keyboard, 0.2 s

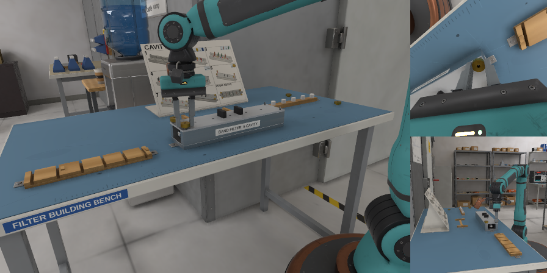R -61 218 687, 0 100 0, -98 0 -18, 25. Camera 295, -1 36 93, 100 4 0

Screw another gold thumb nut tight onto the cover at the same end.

> e22 x25
